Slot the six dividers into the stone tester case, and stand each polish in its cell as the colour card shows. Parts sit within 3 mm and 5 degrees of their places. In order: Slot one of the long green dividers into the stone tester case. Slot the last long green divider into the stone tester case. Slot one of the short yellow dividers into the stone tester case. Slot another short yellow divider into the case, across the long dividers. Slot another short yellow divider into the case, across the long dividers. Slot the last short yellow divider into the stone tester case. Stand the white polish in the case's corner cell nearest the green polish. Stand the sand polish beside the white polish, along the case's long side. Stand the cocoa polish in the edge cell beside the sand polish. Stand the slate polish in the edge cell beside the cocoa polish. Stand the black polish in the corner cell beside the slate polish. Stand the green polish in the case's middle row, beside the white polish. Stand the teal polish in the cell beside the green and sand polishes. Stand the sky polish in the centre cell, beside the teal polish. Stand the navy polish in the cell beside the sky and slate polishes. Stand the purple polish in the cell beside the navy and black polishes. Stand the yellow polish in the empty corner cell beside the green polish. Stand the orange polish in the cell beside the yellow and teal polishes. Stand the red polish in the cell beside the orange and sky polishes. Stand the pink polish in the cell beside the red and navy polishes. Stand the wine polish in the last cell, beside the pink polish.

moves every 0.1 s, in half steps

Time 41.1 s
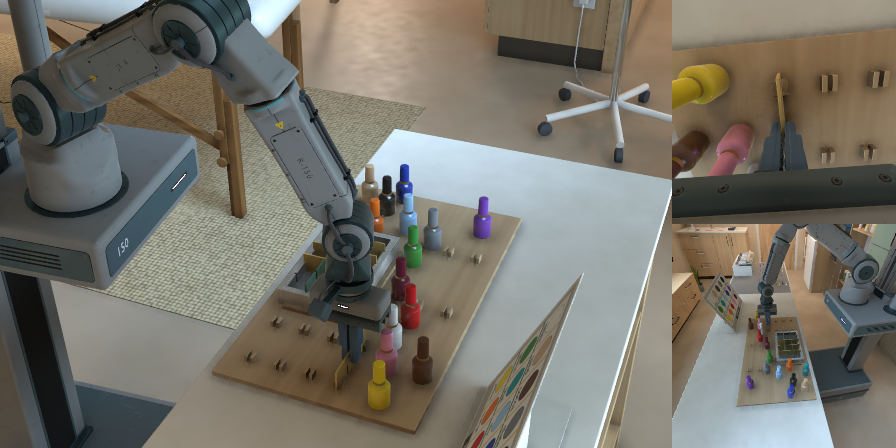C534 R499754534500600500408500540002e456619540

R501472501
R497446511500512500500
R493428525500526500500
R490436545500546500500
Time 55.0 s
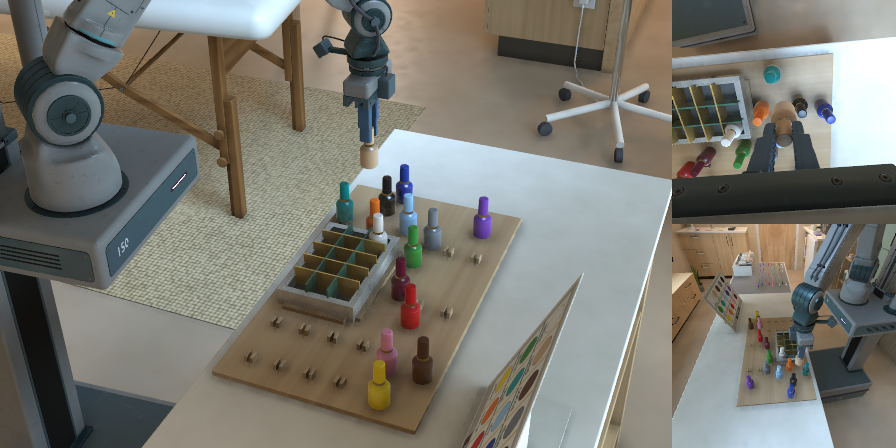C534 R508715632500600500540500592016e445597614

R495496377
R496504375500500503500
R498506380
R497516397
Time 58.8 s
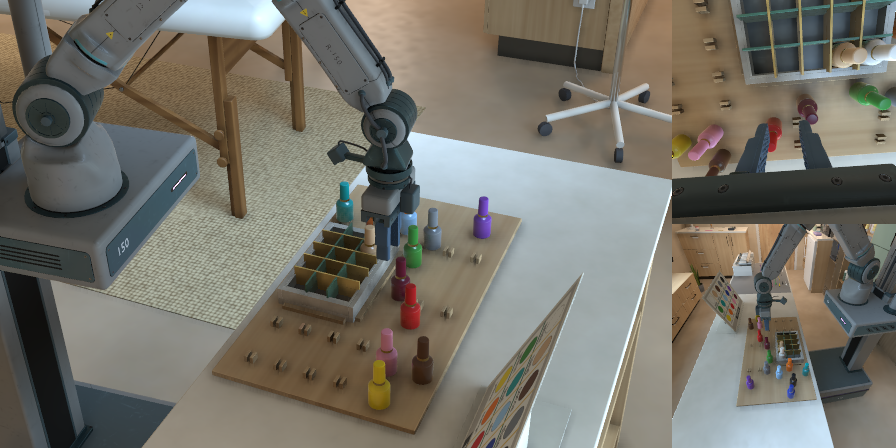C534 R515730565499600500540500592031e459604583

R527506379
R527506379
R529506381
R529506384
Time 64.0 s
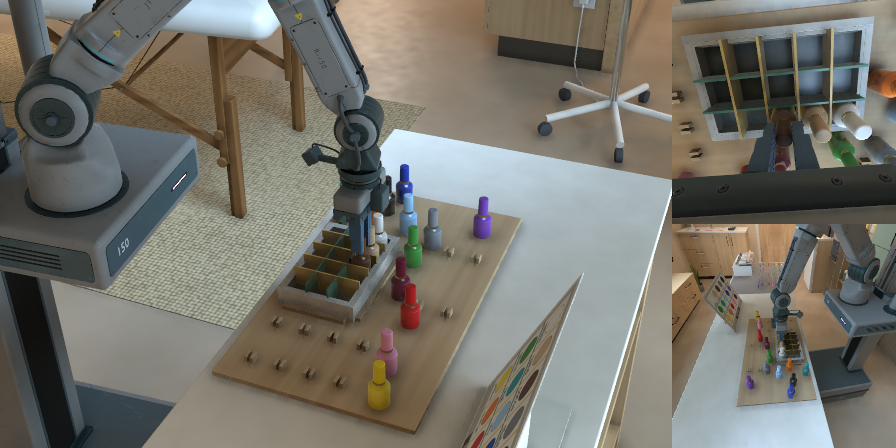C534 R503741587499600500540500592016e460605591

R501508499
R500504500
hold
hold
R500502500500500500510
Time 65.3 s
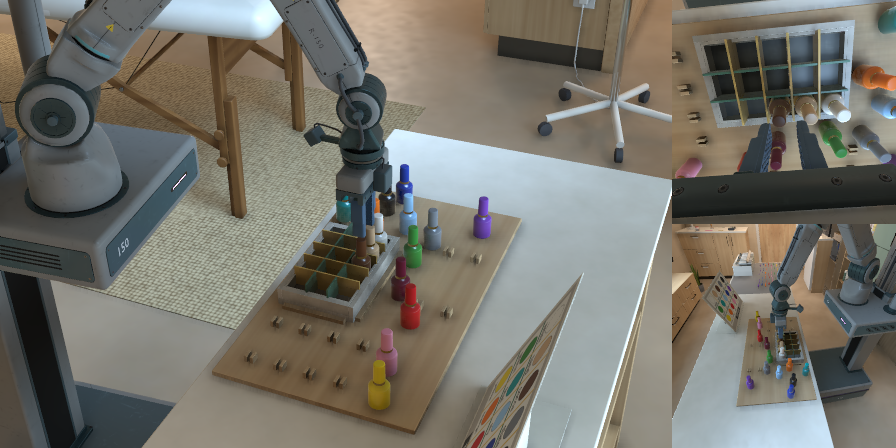C534 R505730588500600500540500592027e455600592

R562464549
R586496570
R599514580
R597522579
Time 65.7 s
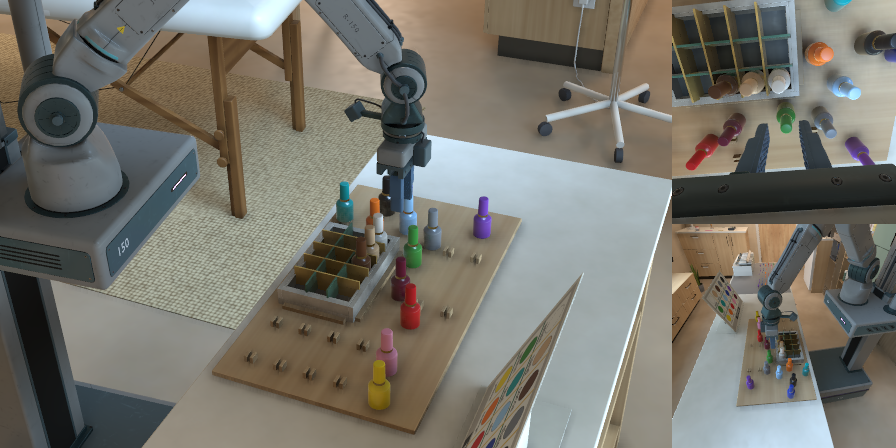C534 R523729603499600500540500592031e460606600

R589526573
R570528555
R543526534500500497500
R521518516
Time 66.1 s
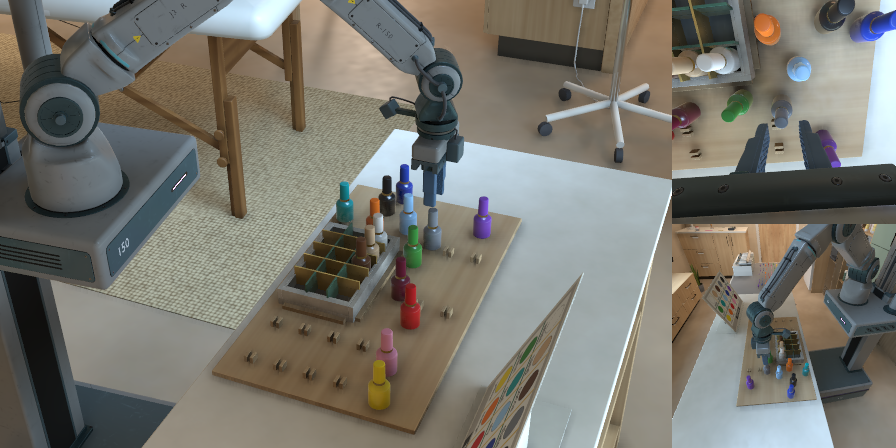C534 R536735613500600500540500592031e468619607

R508508506
R503502500
hold
hold
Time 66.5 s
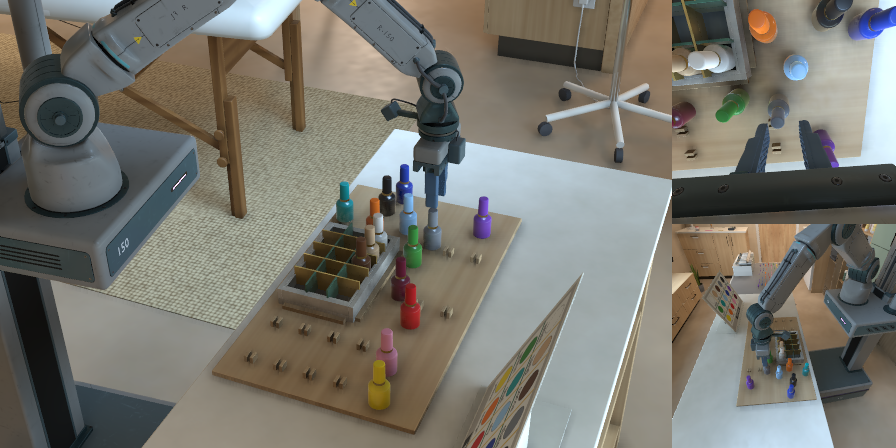C534 R536735614500600500540500592031e469620607

hold
R495506494
R489514488
R490526490
R496534496
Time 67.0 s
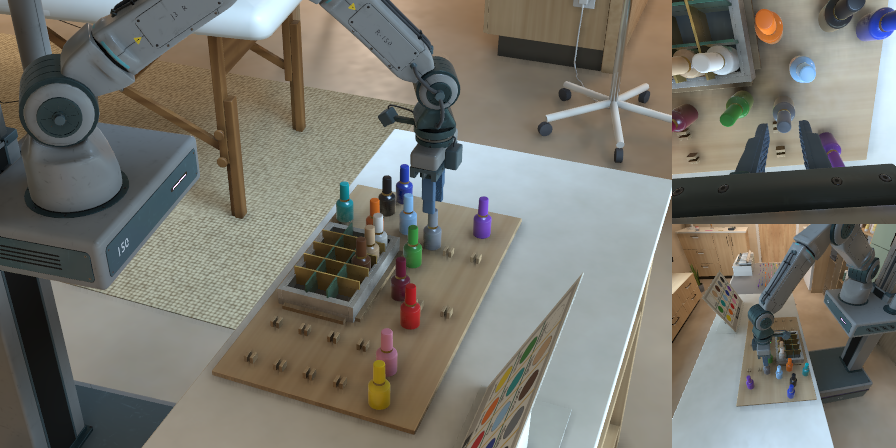C534 R535738612500600500540500592031e470620606

R500534500
R500526500
R500518500
R500512500500500500468
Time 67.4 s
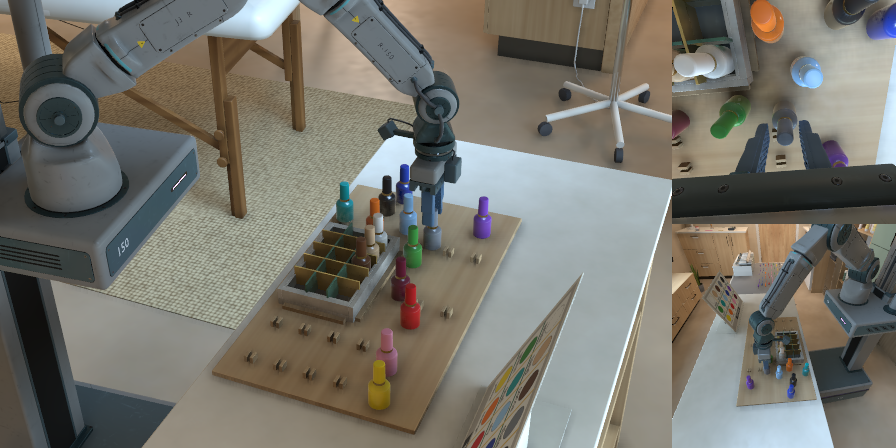C534 R535744612500600500540500592031e472624606

hold
hold
R500500500
R500498500
R500482500
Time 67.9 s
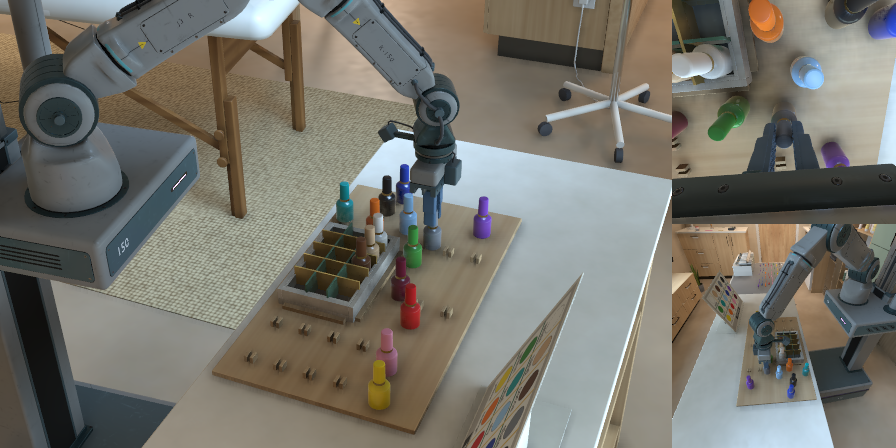C534 R535745612500600500540500592016e472624607

R499458499
R493420493
R485392487
R470382471
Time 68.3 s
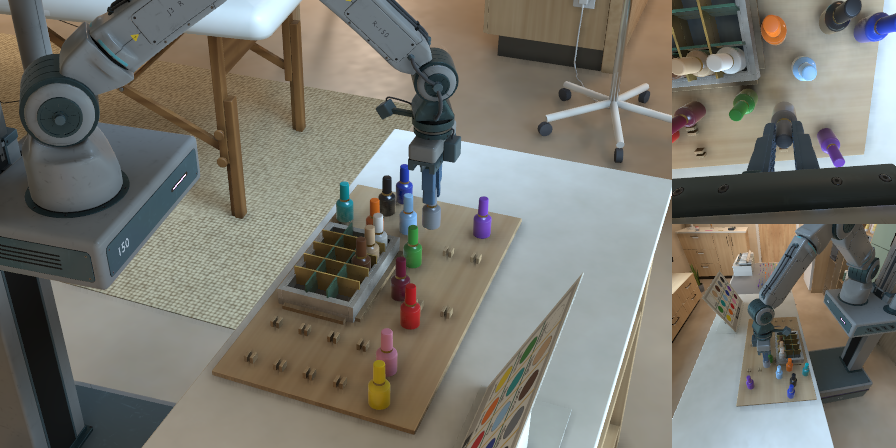C534 R534730611501600500540500592016e466614605

R452392454e436418481
R430424434
R414458422500500503500
R406490410
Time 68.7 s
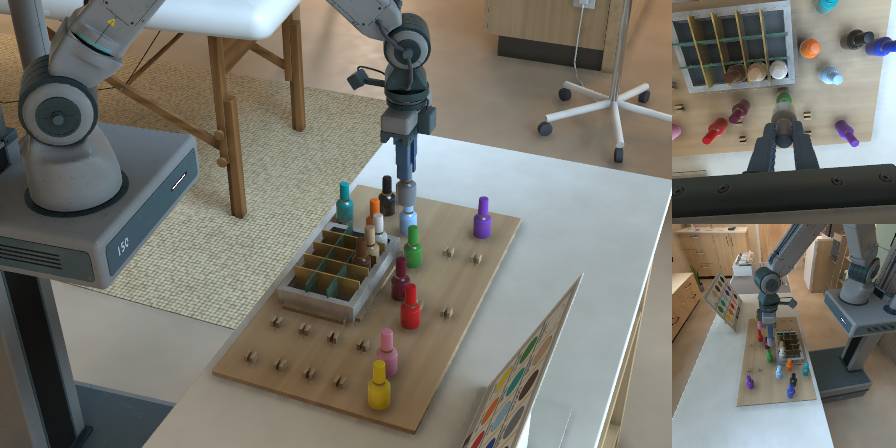C534 R520713598500600500540500592016e452598599

R404508409
R411520416
R425528431
R454552456
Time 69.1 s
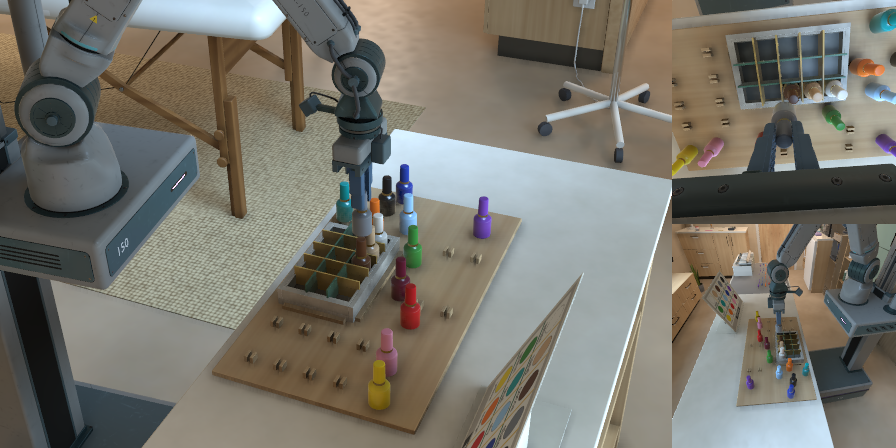C534 R502717580500600500540500592016e445592590

R478572479
R495568494
R500544500
R500520500
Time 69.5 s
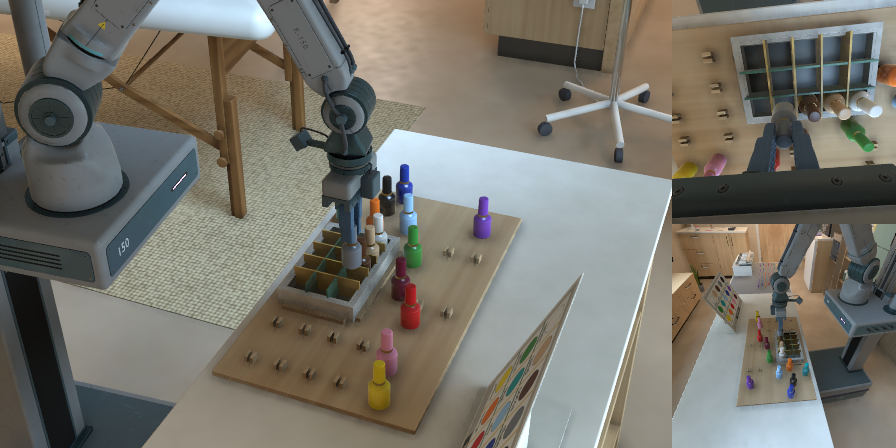C534 R499729578499600500540500592016e452597588

R500506500
hold
hold
hold
R500508500
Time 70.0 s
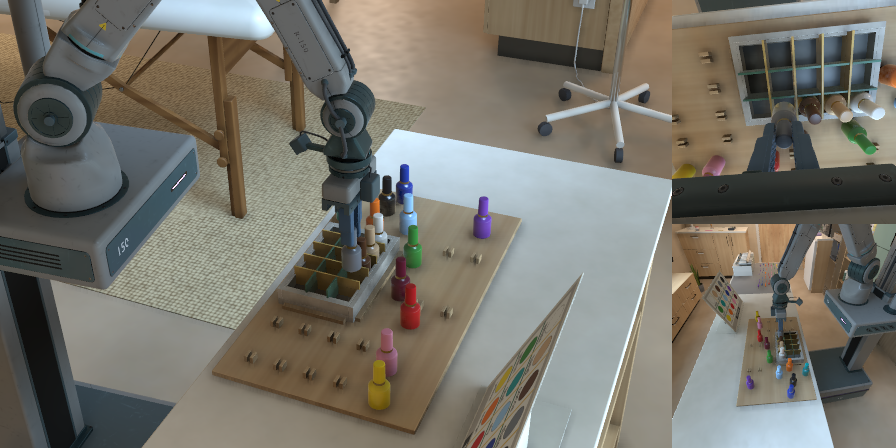C534 R499730578499600500540500592016e453598588

R500520500
R501536499
R501546499
R500544500
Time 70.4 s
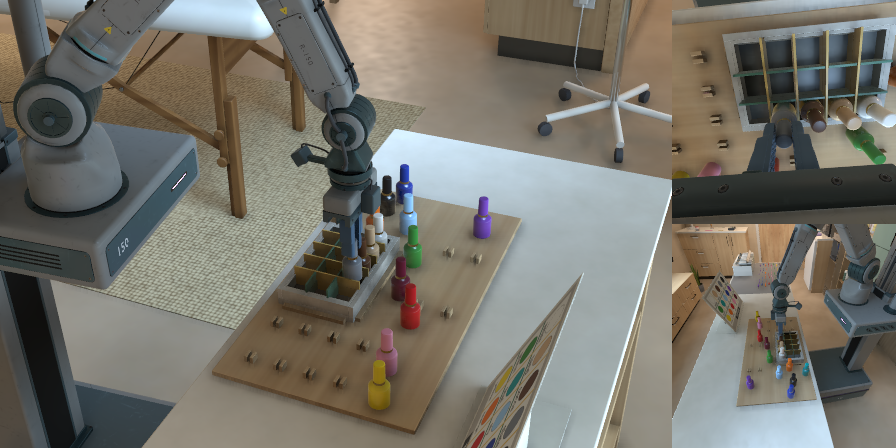C534 R499737578499600500540500592016e457602587

R500532500
R500518500
R500510500500500500511
hold
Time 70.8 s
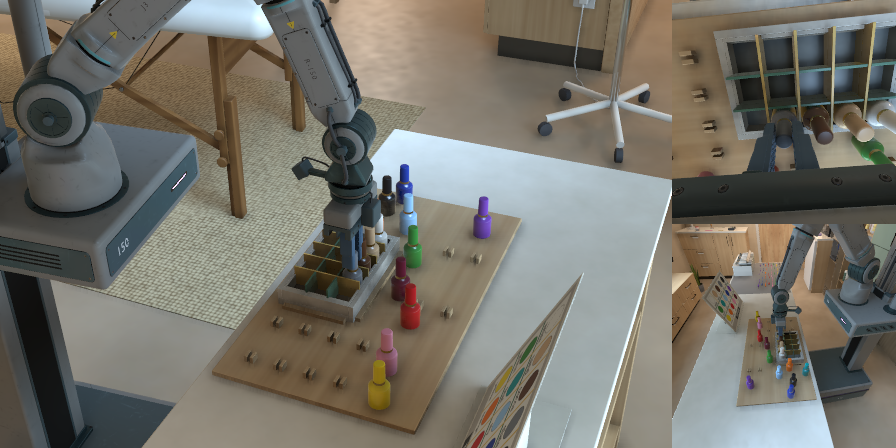C534 R499742578499600500540500592018e460605586

hold
hold
hold
hold
R500484500
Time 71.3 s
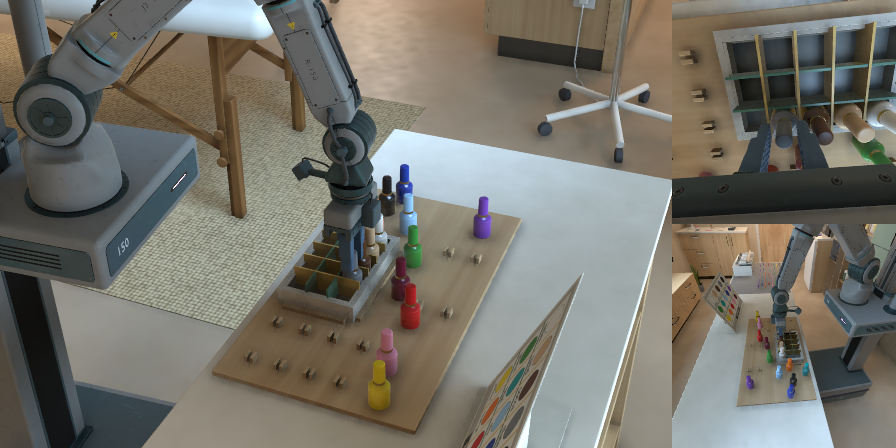C534 R499742578499600500540500592027e460605586

R499464501
R501442507
R504436519500500500505
R514454547
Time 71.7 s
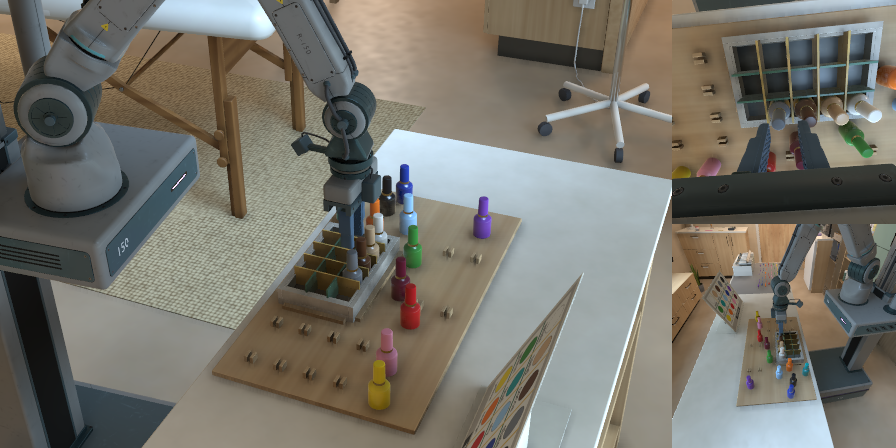C534 R500730581500600500540500592032e454599589

R522480580
R531498607
R534506619
R535506623
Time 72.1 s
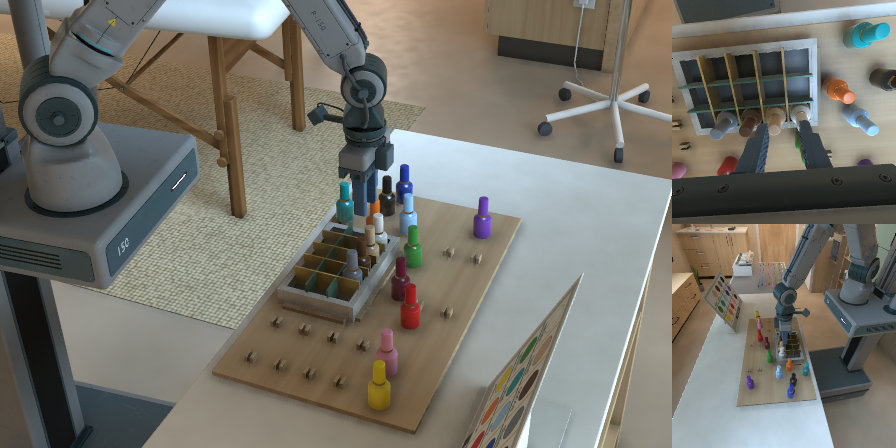C534 R506730603499600500540500592032e454600601

R535508623
R535508623
R534510619
R530512609
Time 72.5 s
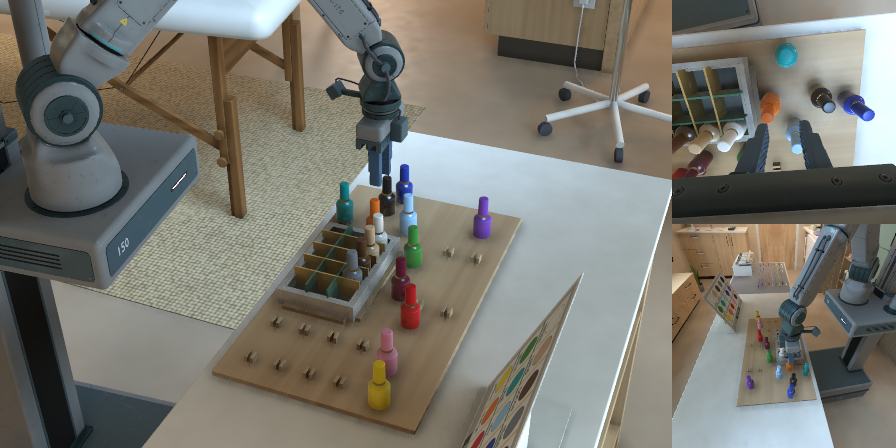C534 R513732628499600500540501592032e456606615

R528514594
R519516564
R510516537
R504510513
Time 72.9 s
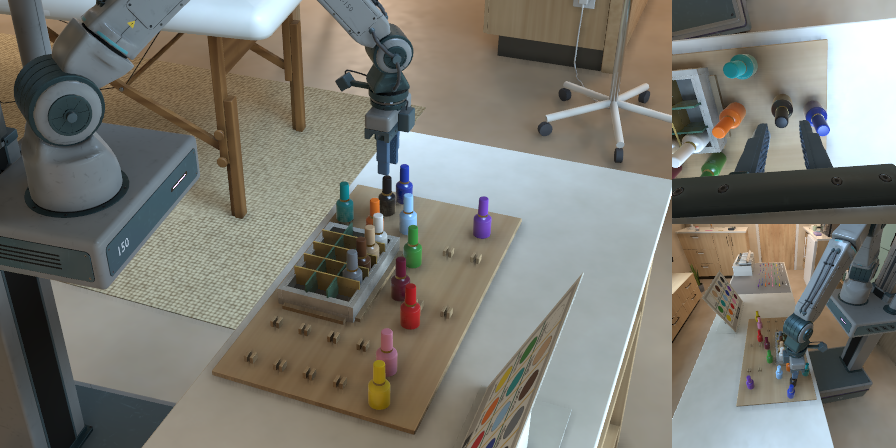C534 R517735641499600500540501592032e458613623

R501504504
hold
hold
R497498494500500497500
R495498491
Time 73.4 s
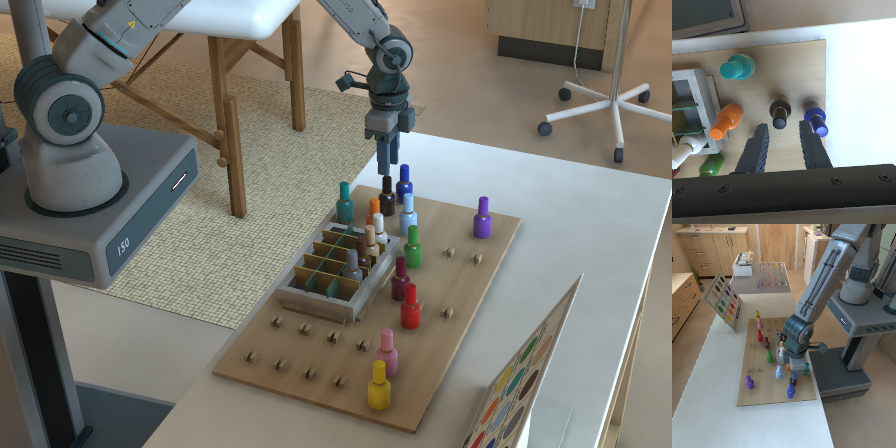C534 R517735640500600500540500592032e458613624

R493500493
hold
R500500500
hold
R500502500
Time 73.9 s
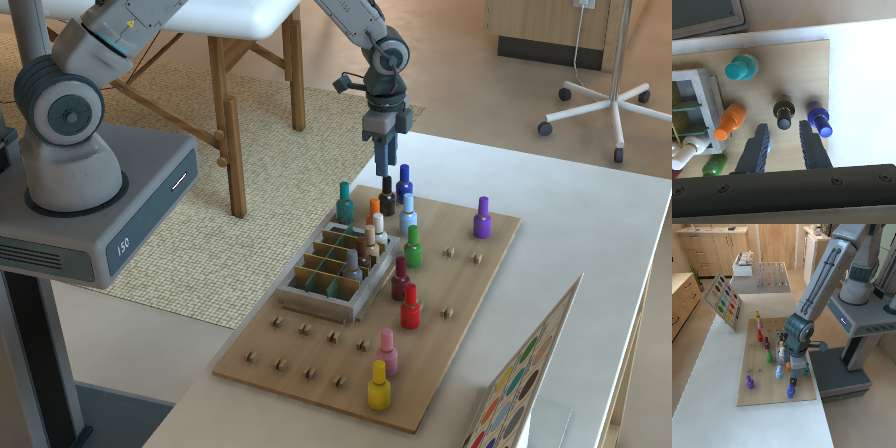C534 R516735640501600500540500592032e457612623

R500516500
R500530500
R501540499
R500540500
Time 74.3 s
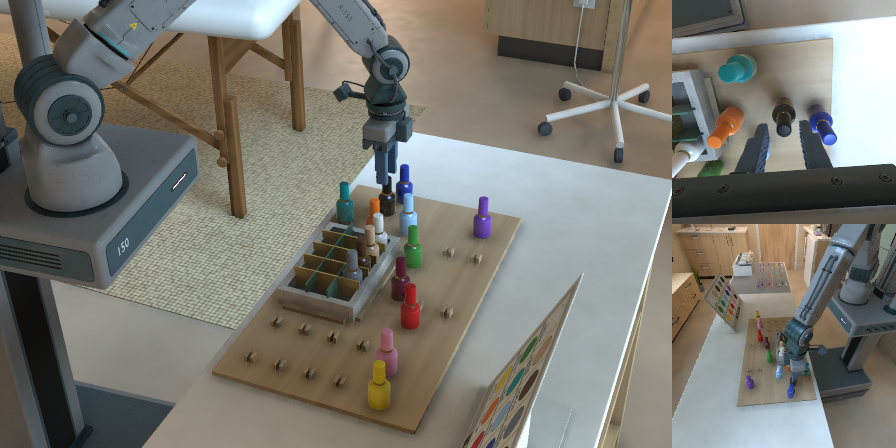C534 R516741640500600500540500592032e460615624

R499528499500498500500
R500514500500498500468
hold
hold
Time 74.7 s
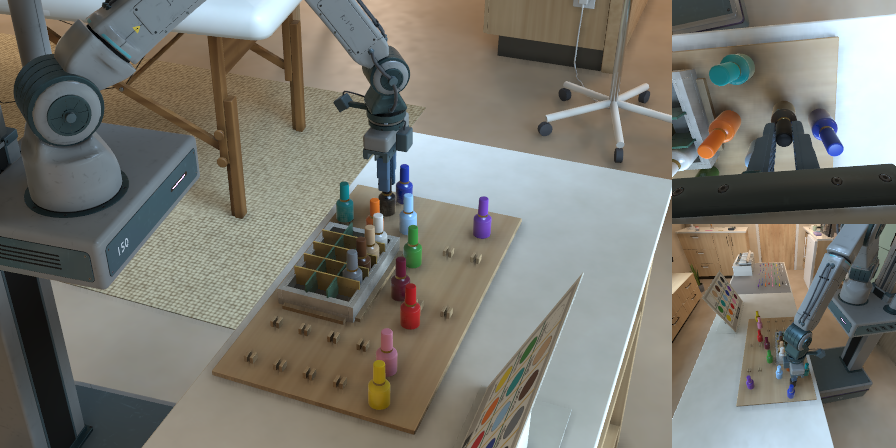C534 R516744640500600500539500592016e461618624

hold
R500500500
R499484499
R499458499
R500420500
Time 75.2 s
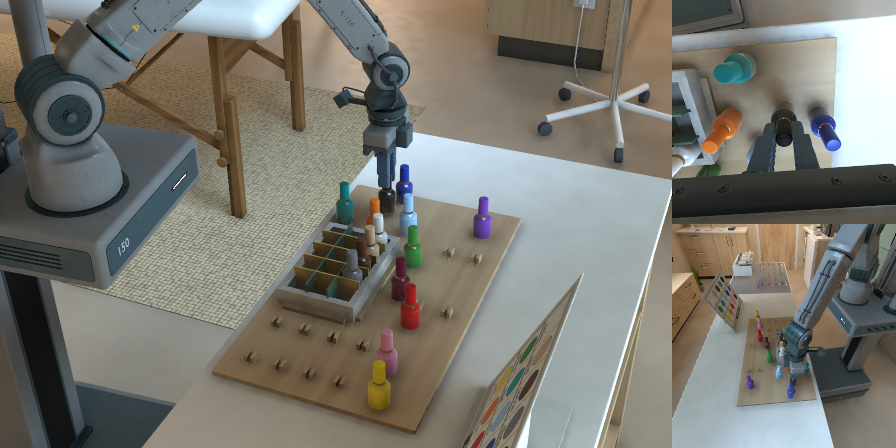C534 R516741639500600500539500592016e460615624

R499392499
R494396481
R486418456
R478454420
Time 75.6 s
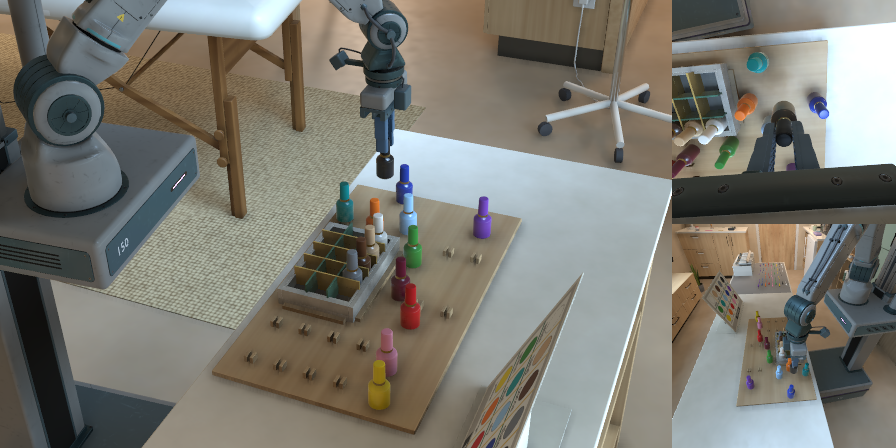C534 R515721635501600500539500592016e451603618

R469478393
R462492374
R461494370e482470440
R461494370500502503500e482474443
